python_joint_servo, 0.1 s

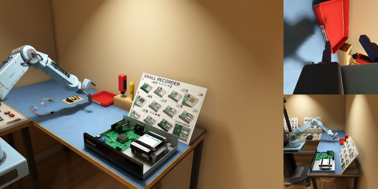R joints -34 62 -23 78 0 -7 -57, 780 244 84, 77 8 -63, 64 -1 77, 66. Torso joints 537. Base. Camera -118 -935 656, 72 58 -37, 63 -78 2
arm.servo_j([-0.596, 1.081, -0.393, 1.362, 0.000, -0.117, -0.987])
arm.gripper.move(0.066)
torso.move(0.537)
base.move(0.000, 0.000, 0.000)

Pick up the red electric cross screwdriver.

arm.servo_j([-0.579, 1.112, -0.458, 1.382, 0.095, -0.286, -1.231])
torso.move(0.539)
